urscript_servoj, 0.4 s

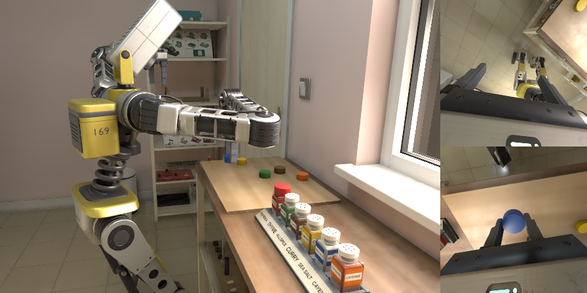R joints 81 52 -74 127 -89 100 92, 342 -177 118, 0 1 -100, 31 95 1, 43. L joints 159 59 -114 113 -44 111 -125, 280 259 360, 0 0 -100, 0 -100 0, 110. Torso joints 405. Base. Camera -340 -1083 452, 56 79 -25, 82 -58 0
servoj([1.4208, 0.9131, -1.2946, 2.2164, -1.5456, 1.7430, 1.6102]) # right
rq_move(156) # right
servoj([2.7731, 1.0328, -1.9821, 1.9713, -0.7701, 1.9346, -2.1772]) # left
rq_move(0) # left
set_torso([0.405])
set_base([0.000, 0.000, 0.0000])

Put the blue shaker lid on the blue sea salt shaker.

servoj([1.3896, 1.2789, -1.2126, 2.2958, -1.4800, 1.7412, 1.0246]) # right
rq_move(179) # right
servoj([2.7731, 1.0332, -1.9823, 1.9726, -0.7708, 1.9342, -2.1763]) # left
set_base([0.000, 0.000, 0.0002])
